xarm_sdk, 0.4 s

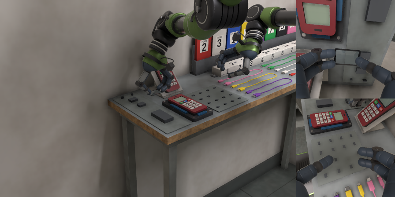R 411 -93 85, 31 65 -70, 95 -27 17, 44, tips 0 -31 129, 12 30 131, -12 30 131. L 519 131 38, 0 1 -100, 2 100 1, 35, tips 0 27 129, 12 -26 130, -12 -26 131. Base. Camera -349 811 534, 72 -54 -42, -61 -79 -3
right.set_servo_cartesian([410.7, -93.2, 84.5, 166.2, -44.1, 83.7])
right.set_gripper_position(299)
right.move_thumb(0.0, -31.1, 129.3)
right.move_index(11.5, 30.5, 131.0)
right.move_middle(-11.5, 30.2, 131.0)
left.set_servo_cartesian([519.5, 130.6, 37.6, 179.2, 0.1, 178.9])
left.set_gripper_position(238)
left.move_thumb(0.0, 26.5, 129.1)
left.move_index(11.5, -25.8, 130.5)
left.move_middle(-11.5, -25.9, 130.5)
base.move(0.0, 0.0, 0.0)

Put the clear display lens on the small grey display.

right.set_servo_cartesian([410.8, -93.3, 84.5, 166.1, -44.1, 83.7])
right.set_gripper_position(297)
right.move_thumb(0.0, -31.1, 130.0)
right.move_index(11.5, 30.2, 130.9)
right.move_middle(-11.5, 30.5, 131.2)
left.set_servo_cartesian([465.5, 88.3, 37.4, 179.3, -0.1, 178.9])
left.set_gripper_position(137)
left.move_thumb(0.0, 23.8, 128.4)
left.move_index(11.5, -23.7, 129.9)
left.move_middle(-11.5, -23.7, 129.9)
